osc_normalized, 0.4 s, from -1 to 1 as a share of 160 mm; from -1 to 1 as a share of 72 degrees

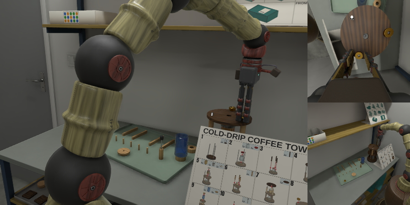R 529 -401 1111, 2 0 -100, 92 -39 1, 37. Base. Camera -361 -225 1397, 94 17 -28, 19 -98 2

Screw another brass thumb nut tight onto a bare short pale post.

[0.000, -0.004, 0.000, 0.002, 0.001, -0.116, 1.00, 0.000, 0.000, 0.000]
